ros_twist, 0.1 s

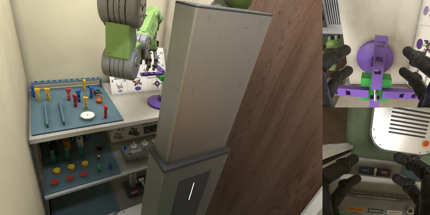R 215 -187 665, -21 0 -98, -17 99 4, 50, tips 18 -33 147, 18 33 147, -18 33 147, -18 -33 147. L 461 -81 1099, 1 2 -100, 100 0 1, 75, tips 18 46 146, 18 -45 146, -18 -46 146, -18 46 146. Base. Camera -535 404 1469, 74 -46 -49, -46 -88 13

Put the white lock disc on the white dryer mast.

right_twist: {linear: {x: 0.000, y: 0.000, z: 0.000}, angular: {x: 0.00, y: 0.00, z: 0.00}}
right_gripper: {position: 0.050}
right_thumb: {thumb_x: 0.000, thumb_y: 0.000, thumb_z: 0.000}
right_index: {index_x: 0.000, index_y: 0.000, index_z: 0.000}
right_middle: {middle_x: 0.000, middle_y: 0.000, middle_z: 0.000}
right_ring: {ring_x: 0.000, ring_y: 0.000, ring_z: 0.000}
left_twist: {linear: {x: -0.033, y: 0.234, z: -0.014}, angular: {x: 0.03, y: -0.01, z: 0.40}}
left_gripper: {position: 0.076}
left_thumb: {thumb_x: 0.000, thumb_y: 0.000, thumb_z: 0.000}
left_index: {index_x: 0.000, index_y: 0.000, index_z: 0.000}
left_middle: {middle_x: 0.000, middle_y: 0.000, middle_z: 0.000}
left_ring: {ring_x: 0.000, ring_y: 0.000, ring_z: 0.000}
cmd_vel: {linear: {x: 0.000, y: 0.000}, angular: {z: 0.00}}
